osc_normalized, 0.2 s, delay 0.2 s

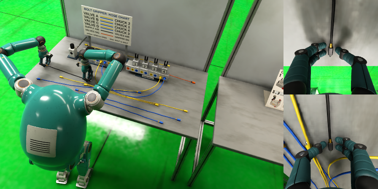R 451 -59 17, -2 -6 -100, 98 -22 0, 22, tips 0 -20 146, 12 19 146, -12 19 146. L 535 330 17, 3 6 -100, -98 21 -1, 22, tips 0 20 145, 12 -19 146, -12 -19 146. Base. Camera -825 -589 1293, 69 5 -73, 16 -98 8

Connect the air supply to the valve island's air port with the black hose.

[0.000, 0.000, 0.000, 0.000, 0.000, 0.000, 0.74, 0.000, 0.036, 0.004, 0.000, -0.020, 0.005, 0.000, -0.024, 0.000, 0.000, 0.000, 0.000, 0.000, 0.000, 0.000, 1.00, 0.000, -0.054, -0.023, 0.000, 0.043, -0.015, 0.000, 0.043, -0.011, 0.000, 0.000, 0.000]
